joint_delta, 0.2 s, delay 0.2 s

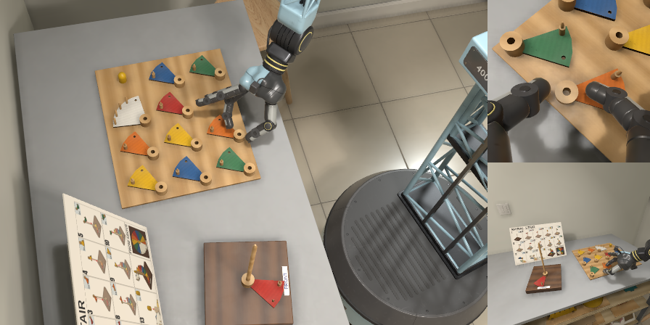R joints 65 74 9 107 -86 -34 86, 525 -368 50, 61 28 -74, 46 -89 4, 40, tips 0 -33 175, 30 121 160, 0 30 178, -30 125 157. Torso joints 773. Camera 987 345 1433, -27 -39 -88, -88 47 6

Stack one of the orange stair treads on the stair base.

R504519505486504505490486t500507501i500504496m500492501r500501500
